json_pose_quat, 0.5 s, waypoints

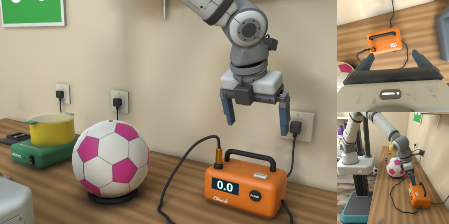R 468 531 229, 5 42 -90, 99 -13 -1, 110. Camera 646 -128 399, -51 83 -22, 85 52 1
{"arm": {"position": [0.468, 0.531, 0.229], "rotation": [0.147, -0.734, -0.643, -0.161], "gripper": 0.110}}

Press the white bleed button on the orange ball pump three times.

{"done": true}
